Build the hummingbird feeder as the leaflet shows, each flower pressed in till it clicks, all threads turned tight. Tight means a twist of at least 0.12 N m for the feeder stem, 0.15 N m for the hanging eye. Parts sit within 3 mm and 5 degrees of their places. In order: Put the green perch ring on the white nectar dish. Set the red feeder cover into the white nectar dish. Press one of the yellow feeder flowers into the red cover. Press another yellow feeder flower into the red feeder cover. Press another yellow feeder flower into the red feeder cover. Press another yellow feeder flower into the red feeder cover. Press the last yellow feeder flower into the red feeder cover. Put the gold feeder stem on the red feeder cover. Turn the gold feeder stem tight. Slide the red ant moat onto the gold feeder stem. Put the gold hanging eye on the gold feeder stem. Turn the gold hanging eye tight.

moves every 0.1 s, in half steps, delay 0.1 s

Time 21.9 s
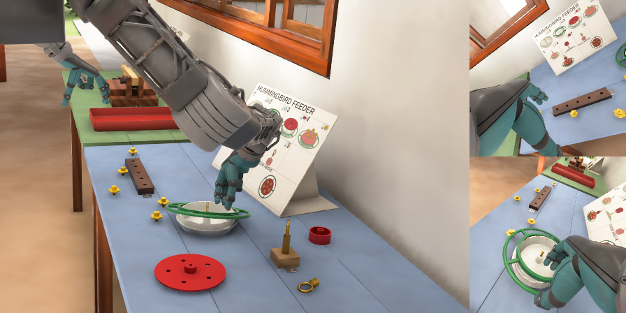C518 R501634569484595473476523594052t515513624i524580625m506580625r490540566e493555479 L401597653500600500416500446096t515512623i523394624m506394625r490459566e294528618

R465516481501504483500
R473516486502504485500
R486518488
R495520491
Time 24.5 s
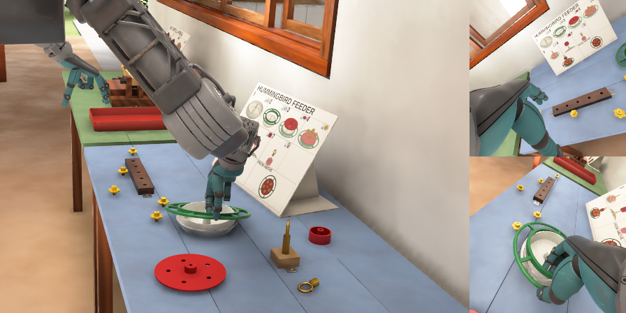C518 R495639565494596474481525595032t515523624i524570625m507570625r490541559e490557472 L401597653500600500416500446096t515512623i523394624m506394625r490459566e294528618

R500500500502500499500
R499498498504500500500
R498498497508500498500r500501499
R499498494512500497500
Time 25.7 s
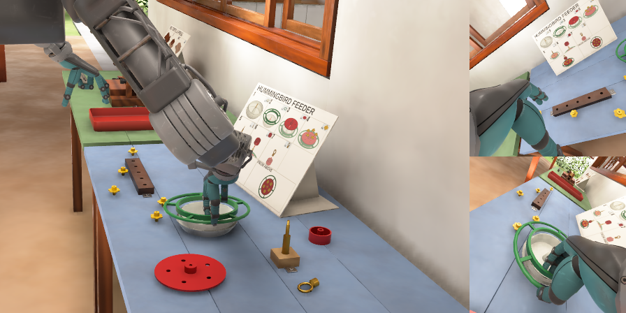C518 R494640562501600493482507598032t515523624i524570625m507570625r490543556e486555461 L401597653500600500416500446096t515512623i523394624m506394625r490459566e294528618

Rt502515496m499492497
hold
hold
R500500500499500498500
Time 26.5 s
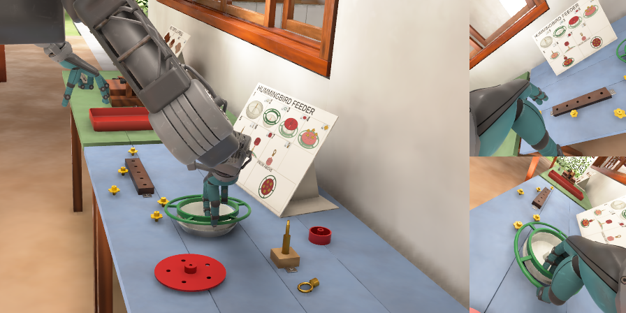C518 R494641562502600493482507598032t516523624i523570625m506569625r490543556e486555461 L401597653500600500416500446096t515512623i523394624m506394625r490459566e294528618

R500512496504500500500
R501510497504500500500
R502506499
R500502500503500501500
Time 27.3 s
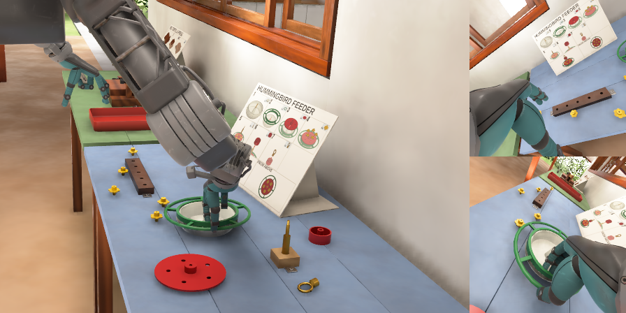C518 R494644561501600496482504598032t516523624i523569625m506569625r490543556e486555461 L401597653500600500416500446096t515512623i523394624m506394625r490459566e294528618

Rt500501500i500501500m500500501 L526550562502482499500e544600476
Rt500498500i500502500m500502500 L536566579501478497500t500486501i501513500m500512500e559608490
R503496501t500496500i500504500m500504500 L535568582502478499500t500488500i501511500m500512500
R498486501t500495500i500505500m500506499r500499502 L533570585502478499500t500488500i500512500m500512500
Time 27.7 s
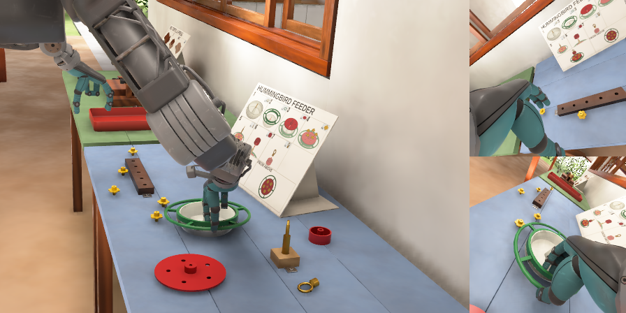C518 R494643561502600496482504598035t516521624i524571625m506571626r490543556e486555461 L406605663501600501422501437078t515501624i523410625m506406625r490459566e302543616

R500474496500498500500r500499505 L535570584502476499500t500488500i500512500m500512500
R494470475502488499500t499498500i500503500m500503500r500499505 L536568583502476499500t500489500i500512500m500512500
R489474451503476501500r500499506 L536568583502478499500t500490500i500505500m500512500
R482490424502466503500r500499505 L534568583503478498500t500491500i500505500m500505500
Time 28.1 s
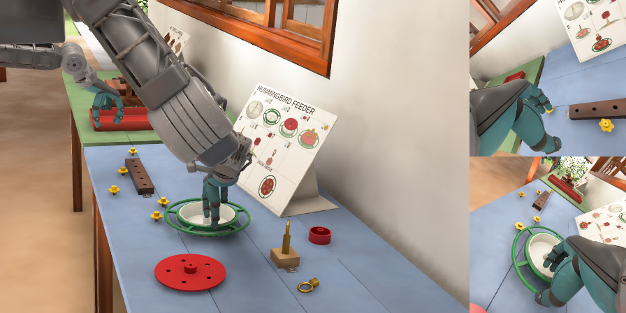C518 R494639560502600496479504598045t516517624i524576625m506576625r490542560e486553458 L412620681501600501433502425048t515486625i524424626m506421625r490459566e315557621

R478506410502460503500r500499504 L534570583503476498500t500497500i500503500m500505500
R476516402505456504500 L534568583503476498500t500497500
R476516402505456504500r500500501 L533564578502478499500t500497499i500502499m500503499
R476516402502456503500r500500501 L525548560502484499500t501489498i499506499m500506498r500500497
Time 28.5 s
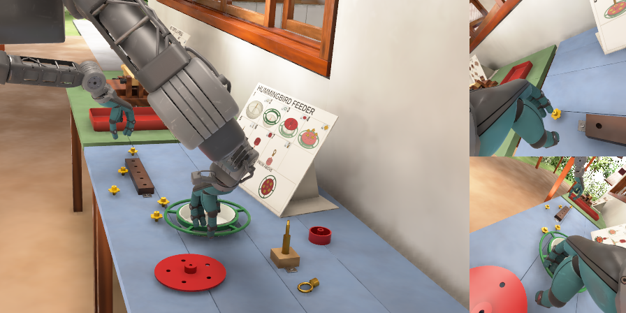C518 R490639543501600499454501589045t515516624i524577625m506577625r490540565e487544448 L420634698502600503446503416034t515479625i524430626m506429625r490459566e332567625

R477514409502458503500 L515530536502488499500t500497500i500502500m500502500r500500499
R483512429502464503500 L504514519502492499500t500493499i500503500m500503500r500500498
R489508455504474502500 L502508508t499505501i500497501m500497501r500500502
R496504479501484502500
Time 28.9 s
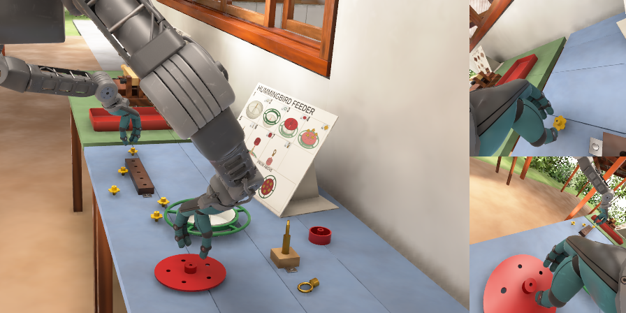C518 R485642524498600502431498572045t515516624i524577625m506577625r490540566e486539442 L423641707502600503455504411024t515472624i524433625m506433625r490459565e343571627

R498502489500492500500 Li500497500
R500502496500496500500
hold
hold
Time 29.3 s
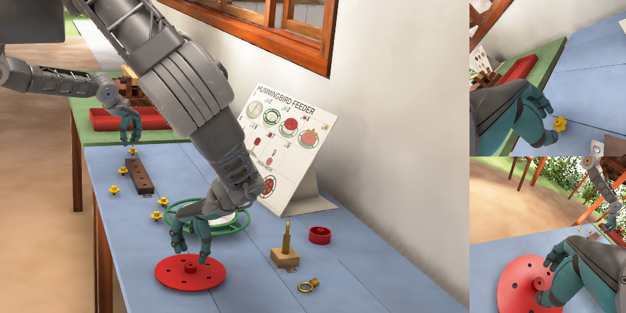C518 R485642521498600503425496566045t515516624i524577625m506577625r490540566e486538441 L423641708502600503455504411031t515476624i523431625m506430625r490459566e344571627

hold
hold
R501512502t500505500i500496500m500495500
R499522503
R499528503498500501500t500505500i500496500m500495500
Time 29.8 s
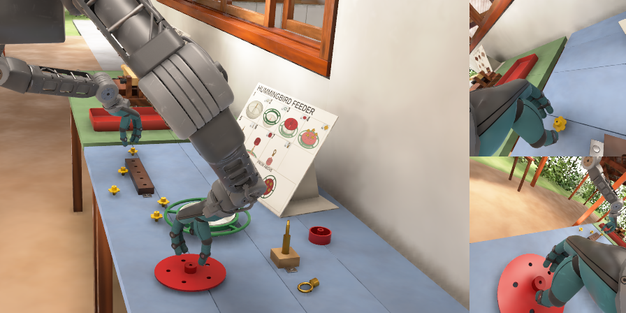C518 R485644521497600503425496566041t515519624i524575625m506574625r490540566e485539442 L424641707502600504455504411031t515476624i524430625m506430625r490459566e344571627

R499526503t500504500i500496500m500495500
R501520502t500504500i500496500m500495500
R500514500t500504500i500496500m500495500
Rt500504500i500496500m500495500
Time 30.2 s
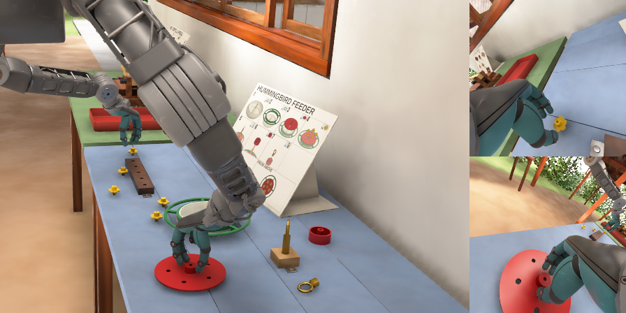C518 R485648522497600502425496566030t515524624i524570625m506568625r490540566e485543444 L423641708502600504455504411031t515476624i524430625m506430625r490459566e344571627

Rt500504500i500496500m500495500
Rt500504500i500496500m500495500
Rt500504500i500496500m500495500
Rt500499500i500496500m500501500
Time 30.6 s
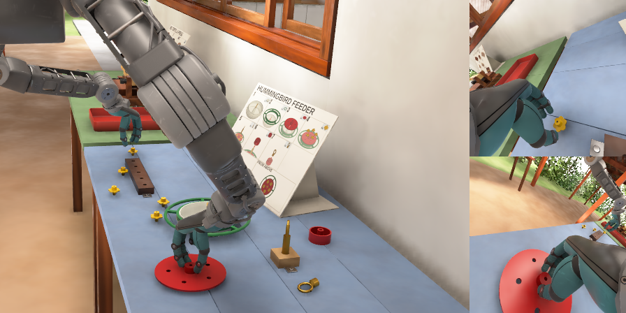C518 R485649522497600502425496566021t515527625i524565625m506563626r490540566e485543444 L423641708502600504455504411031t515476624i524430625m506430625r490459566e344571627

Ri500496500m500501499
Rt500503499i500501500m500498499
Rt501510498i499499499m500494499r500500499
R502490503t501512497i499497498m500493498r500500497
R502476511t500509498i500497499m500495498
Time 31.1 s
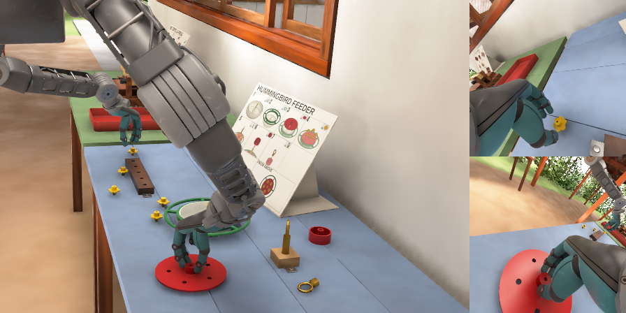C518 R485649522497600502425497566020t515528624i524563625m506562625r490540566e485543444 L423641708502600504455504411031t515476624i524430625m506430625r490459566e344571627

R504462533t500509498i500496499m500494498r500500497
R505456558t500511497i499495499m499493497r500500497
R506454580t500513497m499492497
R506456587t501515496i499494499r500500497
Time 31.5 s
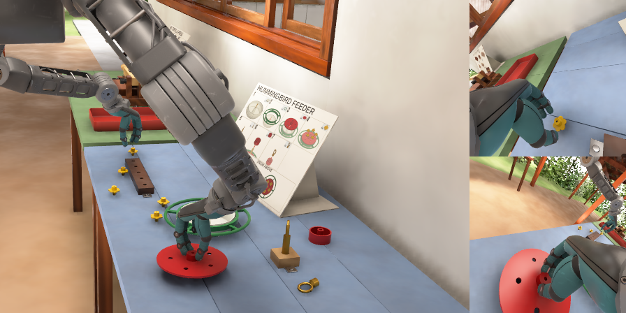C518 R485643528497600502425497566018t515529624i524562625m506562625r490540562e486542445 L423641707502600504455504411031t515476624i524430625m506430625r490459566e344571627

R509462593t501516495i499493498m500491496
R509470595t501516495r500501497
R510472597e520524565
R508474598r500501498e521522569
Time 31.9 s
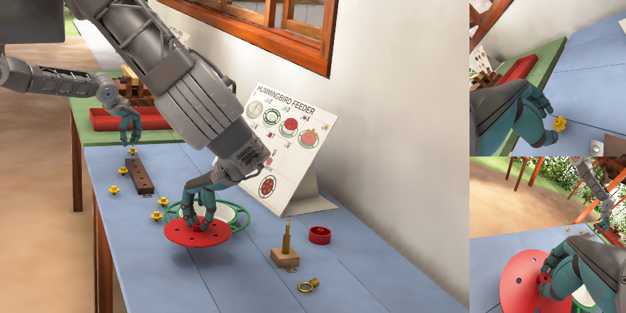C518 R487635546497600502425497566017t515530624i524562625m506561625r490541559e490547455 L423641708502600504455504411031t515476624i524430625m506430625r490459566e344571627

R510478597e517522574
R508486598502500499500r500501499e513524579
R508492598
R509498593
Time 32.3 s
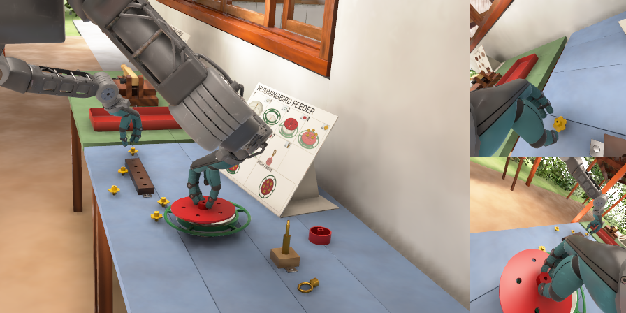C518 R489631566497600502425496566017t515530624i524562625m506561625r490542557e493552471 L423641708502600504455504411031t515476624i524430625m506430625r490459566e344571627

R507506570
R504510545
R502510520
R500506507
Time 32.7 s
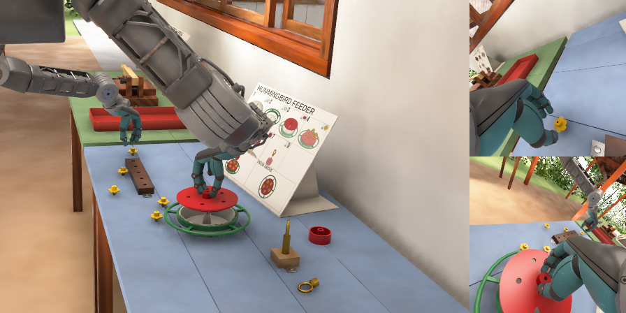C518 R490631581497600502425496566017t515530624i524562625m506561625r490542557e494556485 L423641708502600504455504411031t515476624i524430625m506430625r490459566e344571627

R501502502
hold
R500500500
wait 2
R501504502
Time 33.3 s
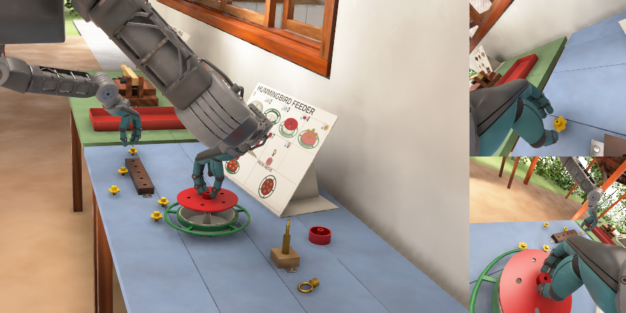C518 R490633582497600503425496566017t515530624i524562625m506561625r490542557e494556486 L423641708502600504455504411031t515476624i524430625m506430625r490459566e344571627

R504510502499500503500
R504512502t500516496m500490496r500501499
R503508501
R500510500
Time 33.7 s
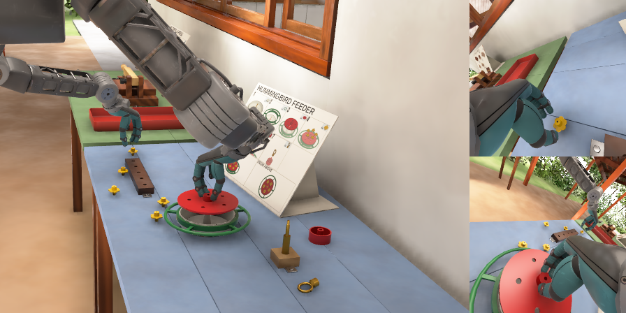C518 R491635583496600502425496566017t515529624i524562625m506561625r490543556e493557487 L423641708502600504455504411031t515476624i524430625m506430625r490459566e344571627

R500512500
R500510500
hold
hold
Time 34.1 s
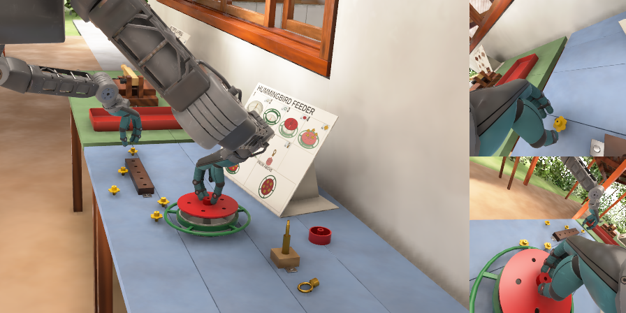C518 R491637583496600502425496566017t515529625i524562625m506561625r490543556e492557488 L423641708502600504455504411031t515476624i524430625m506430625r490459566e344571627

hold
R500508500
R500518500499500498500
R500522500
R500520500
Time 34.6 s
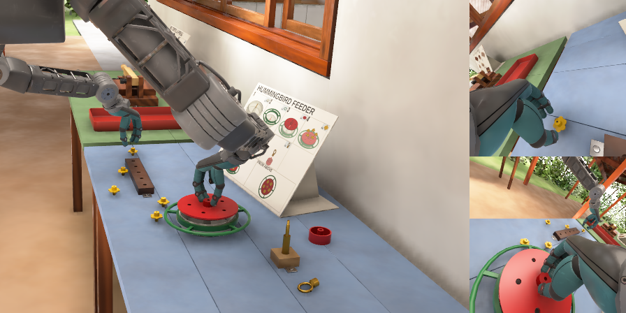C518 R491638583496600502425496566017t515529625i524562625m506561625r490543556e492558489 L423641708502600504455504411031t515476624i524430625m506430625r490459566e344571627

R500514500
R500510500
hold
hold
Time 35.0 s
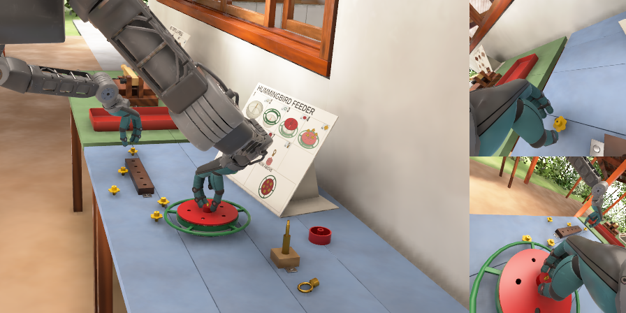C518 R491642582497600502425497566017t515529625i524562625m506561625r490543556e491559490 L423641708502600504455504411031t515476624i524430625m506430625r490459566e344571627

hold
R500500500t500512497i499495499m500493497 L505510501t500494500i500504500m500505500
R500496500t500504499i500498500m500497499 L510518501501498502500
R500486500t500499500i500501500m500501500 L512522500i500504500m500505500
R500474500t500497500i500503500m500503500 L509518499t500495500i500504500m500505500
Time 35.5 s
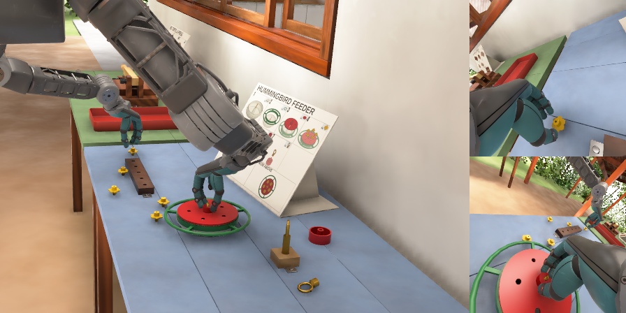C518 R491641583497600502425497566018t515529625i524562625m507561625r490543556e491559490 L424643708502600504455504411024t515472624i524433625m506434625r490459566e346571627

R505456497t500496500i500505500m500505500 L504516500i500504500m500505500
R513442490t500490500i500513500m500513500r500498504 L503512501t500496500i500504500m500505500
R537448473t500492500i500509500m500510500r500499505 L500508500t500496500i500504500m501505500
R557462459500500500500t500495500r500499506 Lt500496500i500504500m501505500
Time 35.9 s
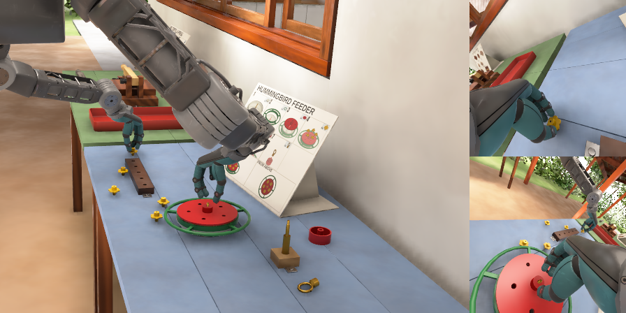C518 R491635582497600502425497566026t515525625i524567625m506566626r490543556e493556486 L425646708502600504456504410015t515468624i524437625m506439625r490459566e348572626

R569472449r500499506e520472464 Lt500496500i500505500m500505500
R571474448e520470467 Lt500500499i500505500m500501500
R573474447t500501500r500499503 Li500503500
R568476450r500499502 Lt501494498i499501499m500503498r500500499
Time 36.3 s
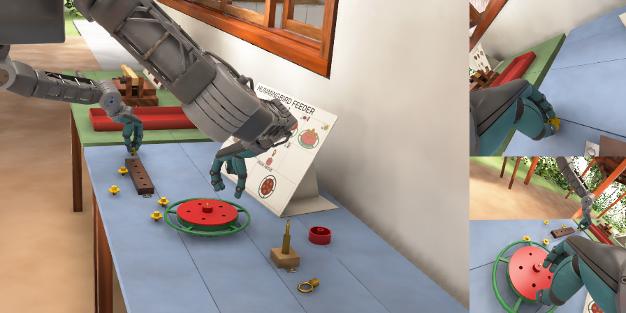C518 R505626572497600502425497566041t515518625i524574625m507574625r490541564e497551479 L425646708502600504456504410007t515465625i524442626m506444626r490459566e348573626

R552484462500500500500 Lt501488497i499502498m499505498r500500497
R536490474 L500498500
R518494487 L500490500i499504499r500500497
R509496495 L501480502r500500497
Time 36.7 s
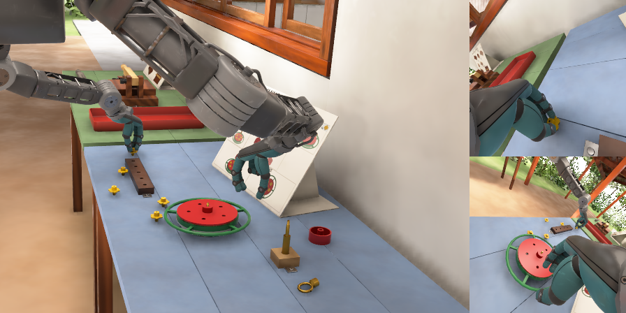C518 R516623564497600502425496566040t515519625i524574625m507574625r490540566e499548475 L425647708502600504456504410006t515464624i524442625m506444625r490459564e348572626

R503498498 L501466502i499506498
L501458502r500500497
L500462500
L499476498r500500497
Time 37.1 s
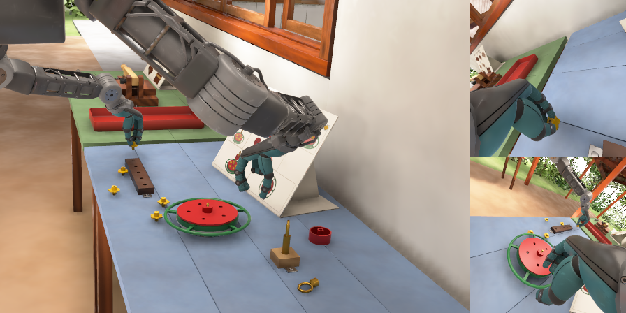C518 R517622563497600502425496566040t515519625i524574625m507574625r490540566e499547475 L425640708502600504456505410005t515464624i524442625m506445625r490459561e346572627

L500488500
Lr500499498
hold
hold
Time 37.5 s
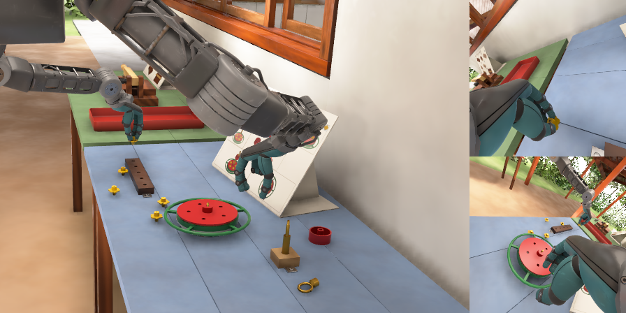C518 R517622563497600502425497566040t515519625i524574625m507574625r490540566e499547475 L425637708502600504456504410005t515464624i524442625m506445625r490459558e345571627

L519498465500512500500r499499499e489496497
L538496428500524500500e482498490
L551498403500530500500e482500483
L554500400500530500500
